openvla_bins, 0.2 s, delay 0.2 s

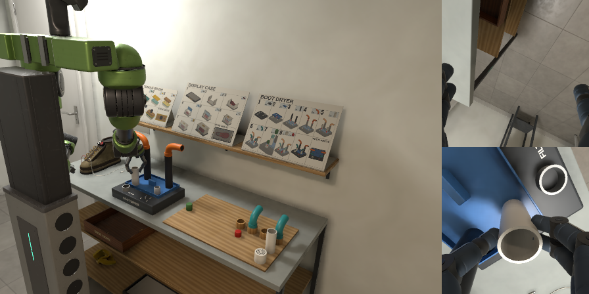R -473 129 1776, -10 95 31, -90 5 -44, 32, tips 0 -23 144, 12 25 146, -12 26 146. L -836 170 1679, -24 70 67, -36 57 -73, 126, tips 0 75 145, 12 -74 147, -12 -74 147. Base. Camera 1700, 4 -94 -35

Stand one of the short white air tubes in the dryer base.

130 116 123 133 128 129 85 128 124 128 128 132 128 128 132 128 128 128 128 128 128 128 255 128 128 128 128 128 128 128 128 128 128 128 128
